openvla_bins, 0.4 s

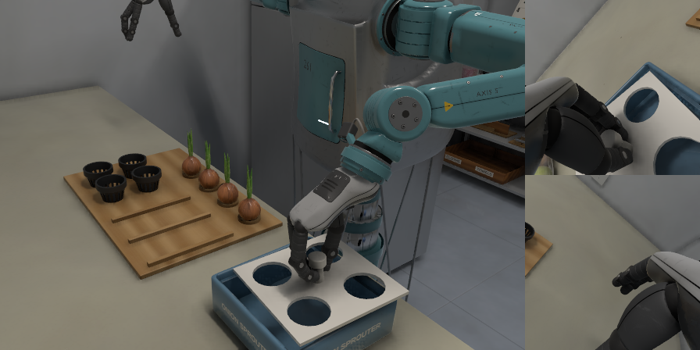R -262 -341 1200, -1 90 44, -91 18 -38, 96, tips 15 -12 123, 21 106 124, 4 106 125. L 70 120 659, 1 90 44, 84 -25 48, 9, tips 15 -32 124, 22 -55 126, 4 -56 125. Base. Camera 1345, 1 -90 -44

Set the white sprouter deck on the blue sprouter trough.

128 128 128 128 128 128 255 128 128 128 128 128 128 128 128 128 123 123 126 125 119 114 0 129 126 127 128 130 127 128 128 128 128 128 128
